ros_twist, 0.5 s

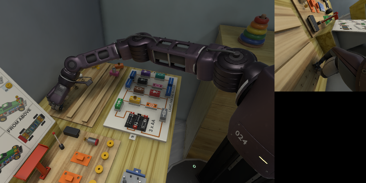R 562 -486 20, 31 -26 -91, 66 76 1, 3, tips 13 28 104, 13 49 105, 5 36 59, -8 34 53, -18 33 47. Base. Camera 456 65 568, -30 -65 -70, -92 40 2

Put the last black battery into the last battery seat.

twist: {linear: {x: -0.018, y: 0.017, z: 0.052}, angular: {x: 0.00, y: 0.00, z: 0.00}}
gripper: {position: 0.000}
thumb: {thumb_x: 0.000, thumb_y: -0.010, thumb_z: 0.003}
index: {index_x: -0.001, index_y: 0.009, index_z: 0.004}
middle: {middle_x: 0.000, middle_y: 0.002, middle_z: -0.003}
ring: {ring_x: 0.000, ring_y: 0.002, ring_z: -0.006}
little: {little_x: 0.000, little_y: 0.002, little_z: -0.003}
cmd_vel: {linear: {x: 0.000, y: 0.000}, angular: {z: 0.000}}
